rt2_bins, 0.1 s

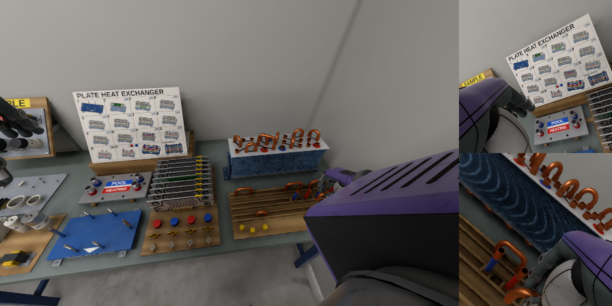R 225 -484 112, 0 0 -100, 98 -19 0, 8, tips 15 35 124, 24 58 126, 7 58 125, -10 41 59. L 408 168 443, 0 0 -100, -100 0 0, 96, tips 15 12 123, 21 -106 124, 4 -106 125, -13 -107 122. Base. Head -27 44. Camera 104 -37 607, 64 -33 -70, -46 -89 0

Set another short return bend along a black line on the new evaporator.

0 136 125 139 129 126 143 255 128 128 128 128 128 128 128 128 128 128 128 128 128 128 128 128 128 128 0 128 128 128 128 128 128 128 128 128 128 128 128 128 128 128 128 128
